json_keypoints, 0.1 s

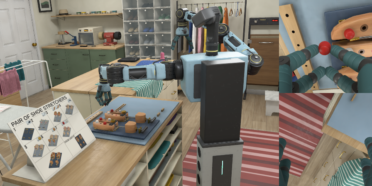R 463 58 1296, 1 1 -100, 0 100 1, 112, tips 19 -66 131, 19 66 131, -19 66 131, -19 -66 131. L 304 607 996, -10 11 -99, -61 -80 -2, 14, tips 18 13 131, 19 -17 131, -19 -7 128, -19 6 128. Base. Camera -1408 498 1605, 95 -7 -31, -9 -99 -5
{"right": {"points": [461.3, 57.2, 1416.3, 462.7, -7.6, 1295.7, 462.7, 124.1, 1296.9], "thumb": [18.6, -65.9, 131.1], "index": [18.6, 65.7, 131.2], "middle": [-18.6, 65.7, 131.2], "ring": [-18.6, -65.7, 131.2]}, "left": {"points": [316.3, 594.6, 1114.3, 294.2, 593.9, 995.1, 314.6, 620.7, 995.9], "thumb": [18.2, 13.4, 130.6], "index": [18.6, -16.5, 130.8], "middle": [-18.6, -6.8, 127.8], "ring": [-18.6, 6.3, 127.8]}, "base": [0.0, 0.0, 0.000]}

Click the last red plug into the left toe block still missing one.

{"right": {"points": [461.5, 56.9, 1416.4, 463.2, -7.8, 1295.7, 463.1, 123.9, 1297.1]}, "left": {"points": [244.2, 546.0, 1113.4, 226.2, 551.3, 994.4, 240.6, 565.3, 994.6], "thumb": [18.2, 5.0, 127.4], "index": [18.6, -4.0, 126.5], "middle": [-18.6, -3.0, 125.8], "ring": [-18.6, 2.7, 126.0]}, "base": [-0.2, -0.2, 0.000]}
